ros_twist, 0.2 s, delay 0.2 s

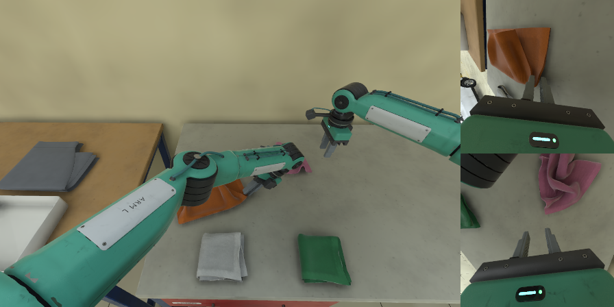R 652 -343 967, 0 -1 -100, 100 1 0, 34. L 573 -70 826, -17 64 -75, 18 -73 -66, 13. Base. Head 0 46. Camera 137 -3 1483, 69 0 -72, 0 -100 0

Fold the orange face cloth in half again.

right_twist: {linear: {x: 0.000, y: 0.000, z: 0.000}, angular: {x: 0.00, y: 0.00, z: 0.00}}
right_gripper: {position: 0.034}
left_twist: {linear: {x: 0.006, y: -0.019, z: 0.016}, angular: {x: -0.19, y: -0.05, z: -0.01}}
left_gripper: {position: 0.018}
cmd_vel: {linear: {x: 0.000, y: 0.000}, angular: {z: 0.00}}
head: {pan: 0.00, tilt: 0.00}
